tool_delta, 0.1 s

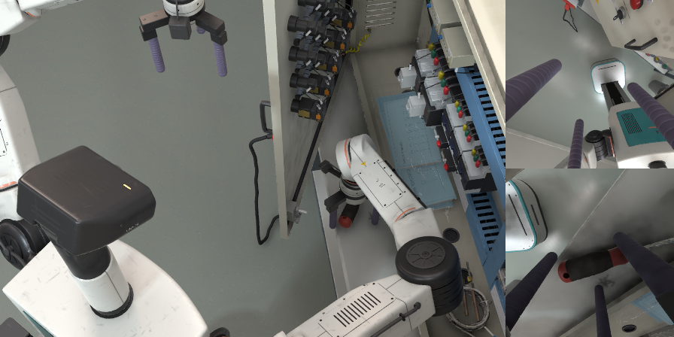R 137 1545 857, 0 100 0, -6 0 100, 100. L -173 992 889, 0 100 0, 79 0 -62, 116. Camera 1557, -6 84 54, 100 7 0

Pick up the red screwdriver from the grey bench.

R500500500500500500460 L500500500500500500500
